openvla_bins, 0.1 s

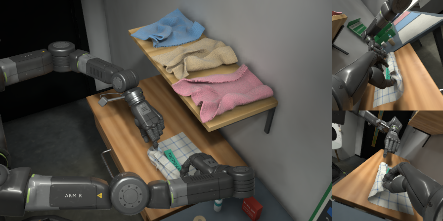R 63 207 1153, -45 52 73, -39 -84 37, 0, tips 17 40 125, 24 52 125, 8 49 127, -10 43 56, -22 42 51. L -51 107 1216, 19 85 49, -55 -32 77, 25, tips 15 -19 124, 15 -75 125, 6 -43 74, -10 -40 66, -22 -40 59. Base. Camera 1771, -1 -73 -68

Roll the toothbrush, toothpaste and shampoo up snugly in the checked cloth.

128 128 128 128 128 128 0 128 128 128 128 128 128 128 128 128 128 128 128 128 128 128 127 131 126 133 128 127 61 128 128 128 128 130 128 128 128 128 128 128 128 128 128 128 128 128 128
